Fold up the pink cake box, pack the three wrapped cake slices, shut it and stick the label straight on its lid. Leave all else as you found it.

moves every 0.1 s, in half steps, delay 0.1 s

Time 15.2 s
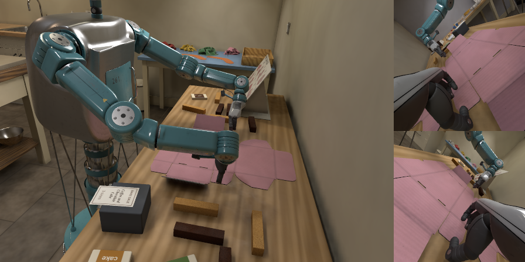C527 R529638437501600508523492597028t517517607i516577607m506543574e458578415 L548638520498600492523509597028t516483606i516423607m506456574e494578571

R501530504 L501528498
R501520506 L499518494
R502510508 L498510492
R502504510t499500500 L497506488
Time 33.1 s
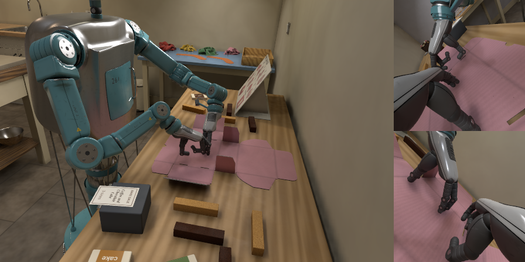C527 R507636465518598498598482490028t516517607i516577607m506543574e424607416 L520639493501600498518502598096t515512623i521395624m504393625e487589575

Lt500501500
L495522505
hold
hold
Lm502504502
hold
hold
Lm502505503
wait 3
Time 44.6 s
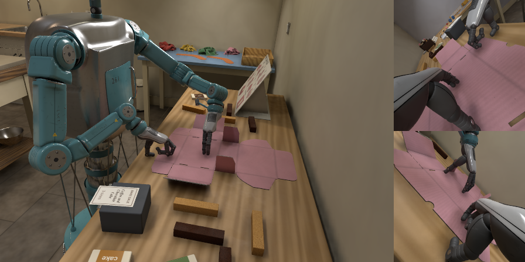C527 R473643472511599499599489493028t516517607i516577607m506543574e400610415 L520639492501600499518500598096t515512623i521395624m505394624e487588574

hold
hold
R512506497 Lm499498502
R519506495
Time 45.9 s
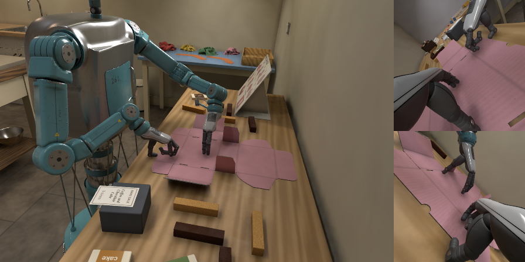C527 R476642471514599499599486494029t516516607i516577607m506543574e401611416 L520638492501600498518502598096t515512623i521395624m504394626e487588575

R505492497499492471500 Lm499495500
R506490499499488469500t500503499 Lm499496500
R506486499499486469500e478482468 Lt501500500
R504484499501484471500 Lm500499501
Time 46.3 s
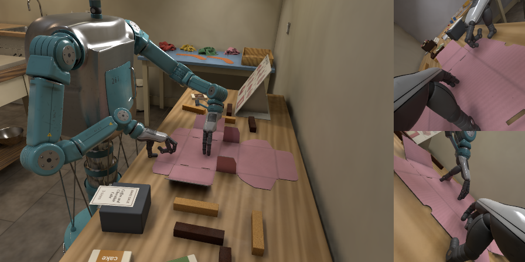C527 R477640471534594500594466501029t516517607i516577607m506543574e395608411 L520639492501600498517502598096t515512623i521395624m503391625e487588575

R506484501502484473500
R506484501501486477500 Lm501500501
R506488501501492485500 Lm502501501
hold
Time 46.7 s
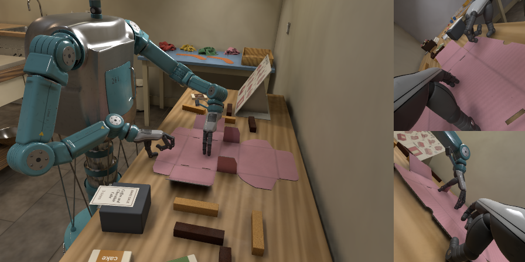C527 R477637472547588505587452509028t516518607i516577607m506543574e391605406 L520639492501600498517502598096t515512623i521395624m502391625e487588575

Rt500501499 Lm503502501
Rt500499500 Lm503503501
Lm503504502
Rt500498501
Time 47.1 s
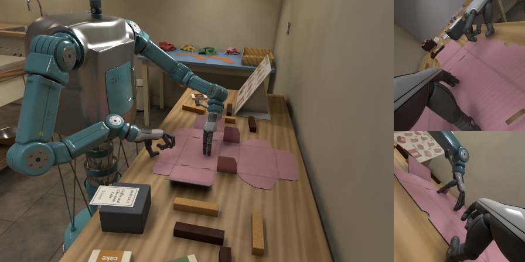C527 R478637472548588505587452509028t516517606i516577607m506543574e392605406 L521639492501600498517502599096t516512623i521395624m503391625e487588575

Lm503504502
Lm503505502
Lm503506502
hold
Lm503506502
Lm503507502
hold
Lt500499500m503508503
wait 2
Lt500498500m504509502
Lm504509502
Lt500497500
hold
Lt500497501m503509503
Lt500496501
Lm503510502
Lm503510502
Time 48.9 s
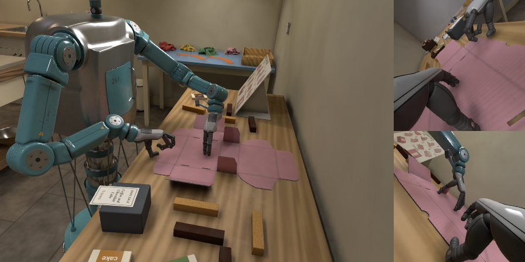C527 R478637472548588505587452509028t516517607i516577607m506543574e392605406 L521639492502600498517502599096t516509623i521395624m504392625e487588575

Lt500498500m503511502
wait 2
Lt500498501
hold
Lm503511503
hold
Lm503512502
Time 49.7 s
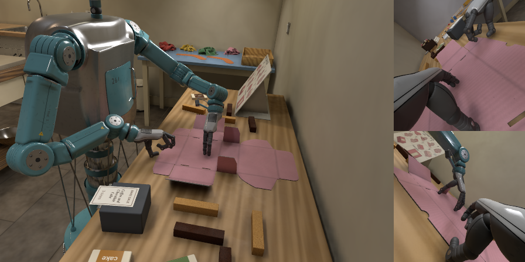C527 R478637472548588505587452509028t516517607i516577607m506543574e392605406 L521638491502600498517502599096t516508624i521395624m504393625e487588574

Lt500499499
hold
Lt500499500
hold
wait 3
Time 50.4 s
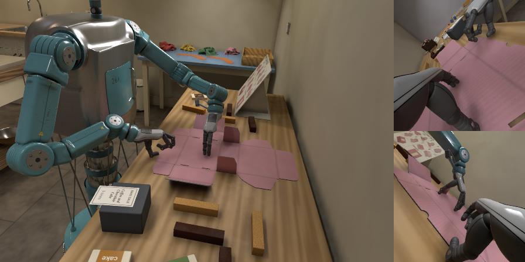C527 R478637472548588505587452509028t516517607i516577607m506543574e392605406 L520638491502600498517502599096t516508623i521395624m504393625e487588574

Lm503511503
hold
hold
hold
hold
hold
hold
Lm503511502
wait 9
Lm502511502
hold
hold
hold
hold
hold
Lt501499500
hold
Lm502510501
hold
hold
Lm502510502
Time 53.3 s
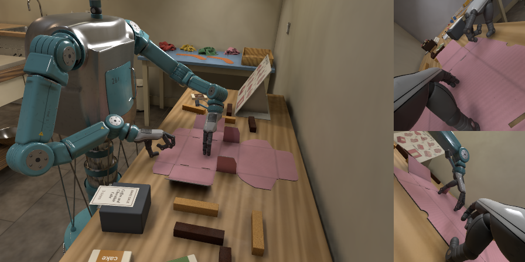C527 R478637472548588505587452509028t516517607i516577607m506543574e392605406 L520639491501600498517502599096t516508623i521395624m504394625e487588574

hold
hold
Lm502510503
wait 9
Lt500499500
hold
hold
hold
hold
hold
hold
hold
Lm502511503
hold
hold
hold
R494498501499494504500 L496520507
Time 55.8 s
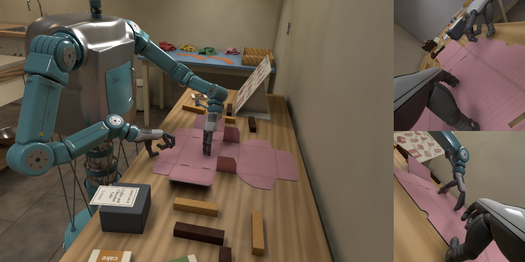C527 R478637472548588505587452509028t516517607i516577607m506543574e392605406 L520638491501600498517502599096t516508623i521395624m504394626e487588574

R485494506498488509500 L496516507
R479490507498484511500 L490516509t500502500m502510502
R477490507498482511500 L484514510t499504500
R476490510499482513500 L480516511t499505500
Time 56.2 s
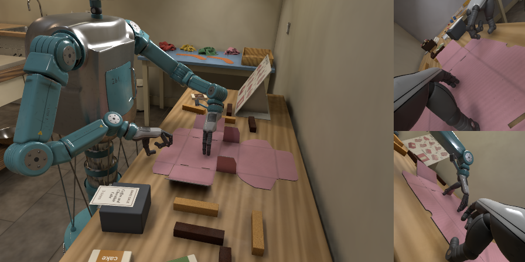C527 R473635473541591508589458519028t516517607i516577607m506543574e393602402 L519638492501600499517501599096t516509623i521395624m504395626e487588575

R478490509498484511500 L480516509
R487494505499490506500 L483516508
L489516507509502502500m502507501
R500502500 Lm502506501
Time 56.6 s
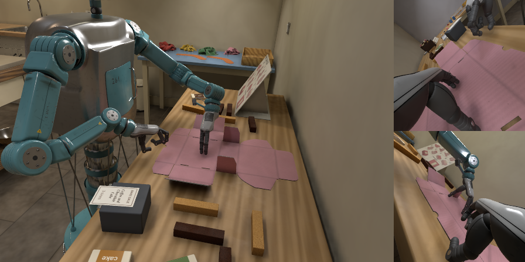C527 R470634474536593511589462526028t516517607i516577607m506543574e394600399 L517638492501600499517501599096t515513623i521395624m504397626e487589577

Lm502504501
Lm502503501
Lm502502501
Lm502501501
Lm502500501
Lm502499501
Lm502499501
Lm502498501
hold
Lm501497500
Lm501497500
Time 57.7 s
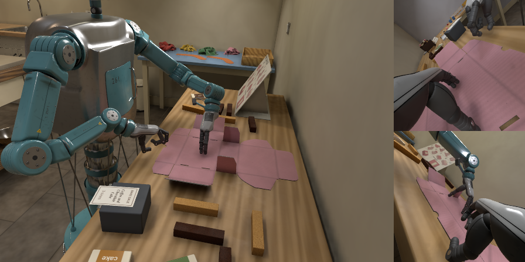C527 R470634475536593511589462526028t516517607i516577607m506543574e394600399 L517638493501600500517500599096t515513623i521395624m504396625e487589577

Lm501496500
hold
Lm501495500
hold
hold
Lm501494500
hold
hold
Lm501493500
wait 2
Lm501494500
hold
Lm500496501
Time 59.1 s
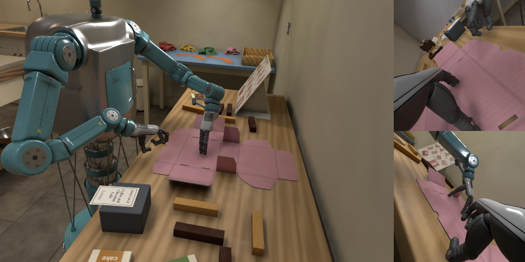C527 R470634475536593511589462526028t516517607i516577607m506543574e394600399 L517638493501600500517500598096t515513623i521395624m505391625e487589577

Lm500498501
hold
Lm500500501
Lt500495501i500503501m500502500
L502496500t500490501i500510501m499508500
L508472498t500490501
L527446502508498498500t500492501i500507501
L546432512509500494500t500493500i500506500m500505500
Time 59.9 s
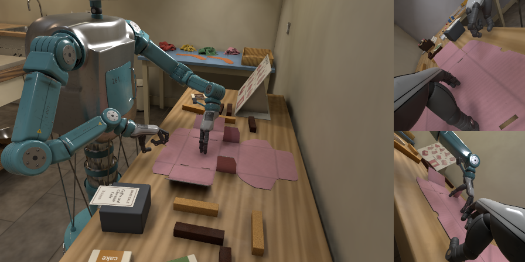C527 R470634474536593511589463526028t516517607i516577607m506543574e394600399 L518634493501600502518498598087t515503624i521404625m504397625e489586576

L558430519512502489500t500494500i500506500m500505500
R500500500 L563432524512502489500t500495500i500505500m500505500
L566432526512502489500t500494500i500506500m500505500
L566436526512502489500t500494500i500506500m500505500
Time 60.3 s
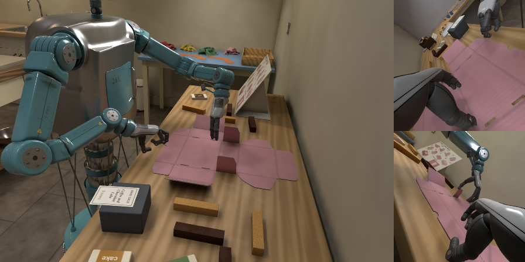C527 R470634474536593511589462526028t516517607i516577607m506543574e394600399 L531620498508599510518489598075t515496624i521410625m504403625e495576574

L565462530510502489500t500495500i500506500m500505500
L564498534t500495500i500505500m500505500
L553526531t500496500i500505500m500505500
L536540520500500498500t500496500i500505500m500505500
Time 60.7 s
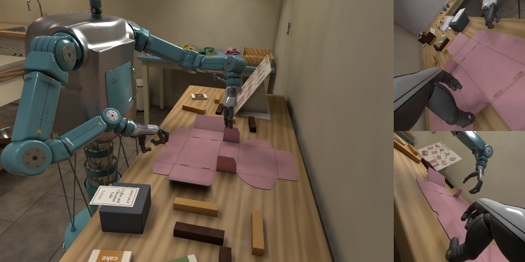C527 R470634474536593511589462526028t516517607i516577607m506543574e394600399 L545614504513598515518483597062t515490624i521417625m504409625e498570571

L516544508499500496500t500496500i500505500m500505500
L506546501t500496500i500505500m500505500
L504544499501500496500t500496500i500505500m500505500
L501542498501500496500t500496500i500505500m500505500
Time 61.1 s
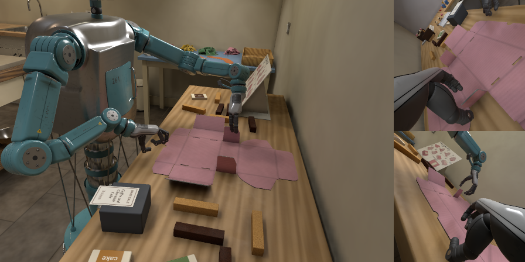C527 R470634474536593511589463526028t516517607i516577607m506543574e394600399 L548623506515598514518483597051t515486624i521423625m504415625e497574570

L501528498499500496500i500505500m500505500
L500512500t500497500i500505500m500505500
L500502500t500497500i500504500m500505500
Lt500496500i500504500m500505500
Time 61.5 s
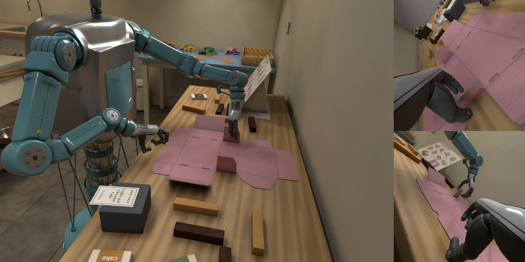C527 R470634474536593511589462526028t516517607i516577607m506543574e394600399 L549628506517597514518483597042t515482624i521429625m504421625e496575570

Lt500496500i500504500m500505500
Lt500496500i500504500m500505500
Lt500496500i500505500m500505500
Lt500496500i500505500m500505500
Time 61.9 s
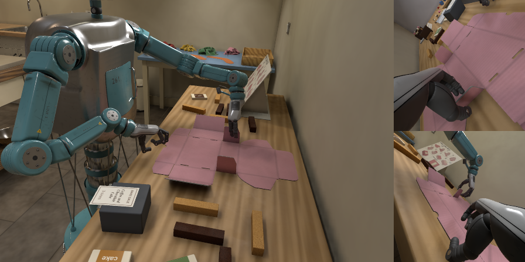C527 R470634474536593511589462526028t516517607i516577607m506543574e394600399 L549628506517597514518483597032t515478624i521434625m504427625e496575570

Lt500496500i500505500m500505500
Lt500496500i500505500m500505500
Lt500496500i500505500m500505500
Lt500496500i500505500m500505500
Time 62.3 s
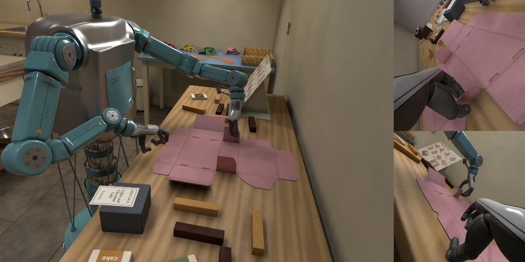C527 R470634474536593511589463526028t516517607i516577607m506543574e394600399 L549628506517597514518483597022t515473624i521440625m504433625e496575570

Lt500495500i500505500m500505500
Lt500495500i500505500m500505500
Lt500495500i500505500m500505500
Lt500495500i500505500m500505500
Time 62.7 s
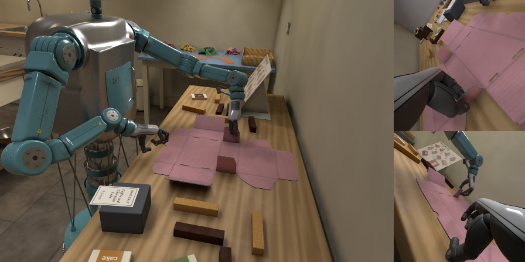C527 R470634474536593511589462526028t516517607i516577607m506543574e394600399 L549628506517597514518483597010t515468624i521446626m504439625e496575570

Lt500495500m500505500
Lt500495500m500505500
Lt499500500m500506500
Lt500498499i500503499m500503499 B493500500
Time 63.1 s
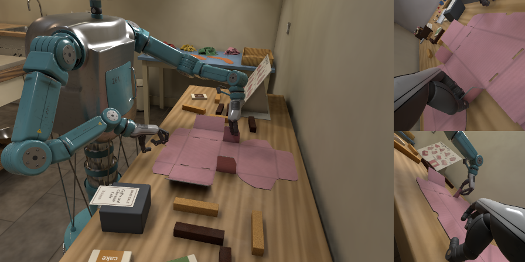C527 R470634474536593511589462526028t516517607i516577607m506543574e394600399 L549628506517597514518483597003t515465625i521448626m504445626e496575570

Lt500492497i499508497 B480499500
Lt502485495i499510496m500501498 B465499500
Lt502481494i499512495m500502498 B455499500
Lt502483494 B454499500
